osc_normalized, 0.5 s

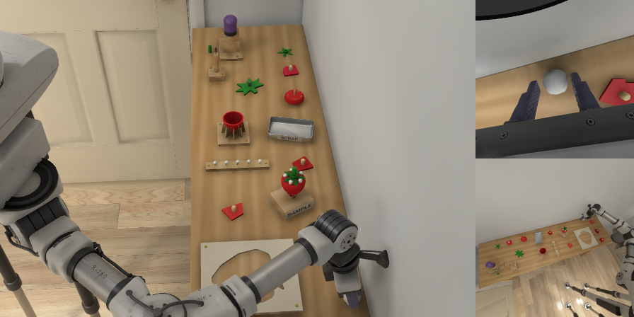R 865 160 44, 25 9 -96, 34 -94 0, 48. Base. Camera 855 -530 1133, -23 65 -72, 94 33 -1

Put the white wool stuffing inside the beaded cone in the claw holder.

[0.003, 0.002, -0.034, 0.000, 0.000, 0.000, 0.65, 0.000, 0.000, 0.000]
